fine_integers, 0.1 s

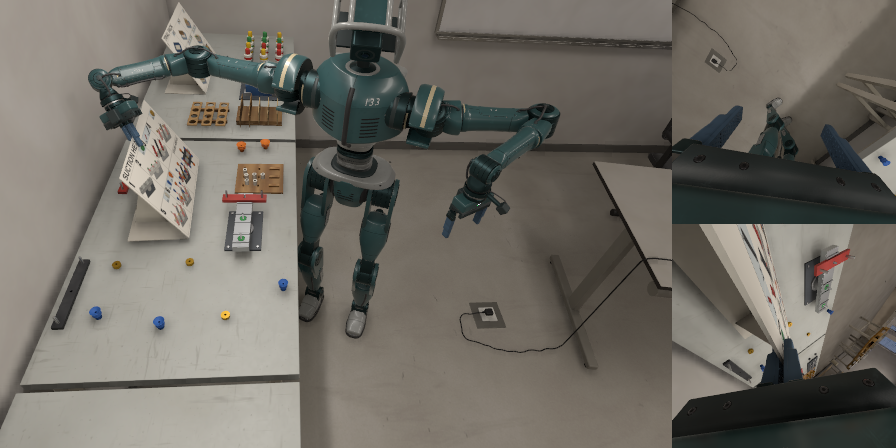R 325 -627 1108, 28 61 -75, -39 78 49, 3. L 262 402 1090, 0 0 -100, 77 -64 0, 110. Base. Camera 1216 276 1970, -67 -17 -72, -32 94 7
32495,-62690,110840,-4186,25825,8288,273,26216,40159,109034,28449,13297,64,11000,0,0,0

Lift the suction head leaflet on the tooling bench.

32405,-62668,113364,-3978,25782,8315,48,26209,40191,109017,28445,13294,64,11000,10,11,0
